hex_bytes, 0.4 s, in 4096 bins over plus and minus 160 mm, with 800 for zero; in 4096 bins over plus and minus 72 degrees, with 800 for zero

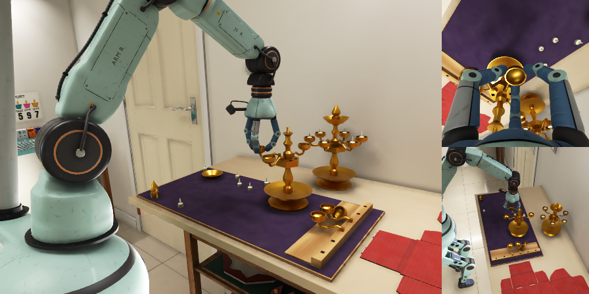R 103 232 871, -6 100 0, 39 2 92, 32, tips 0 -24 146, 21 12 145, -21 12 146. Base. Camera 418, -1 25 97, 100 6 0

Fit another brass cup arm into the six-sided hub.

8048038148007F0800E0A8007B981785B8328327AF83681E800800800
